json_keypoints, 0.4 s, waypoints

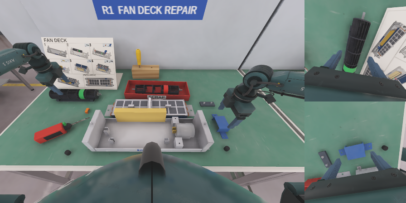R 406 -329 79, 0 0 -100, -100 0 0, 90. L 592 484 95, 16 -2 -99, 99 1 16, 78. Base. Head 0 47. Camera 109 0 495, 68 0 -73, 0 -100 0
{"right": {"points": [405.3, -328.8, 198.6, 460.8, -329.3, 78.9, 350.9, -328.9, 78.4]}, "left": {"points": [573.3, 485.7, 213.8, 640.8, 484.3, 103.1, 544.0, 483.4, 87.5]}, "base": [0.0, 0.0, 0.000], "head": [-0.002, 0.821]}

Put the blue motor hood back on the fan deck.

{"right": {"points": [404.7, -329.9, 189.3, 460.2, -330.8, 69.6, 350.3, -330.4, 69.1]}, "left": {"points": [573.3, 485.9, 213.7, 641.0, 484.5, 103.1, 544.2, 483.6, 87.4]}, "base": [0.0, -0.1, 0.000], "head": [0.001, 0.820]}
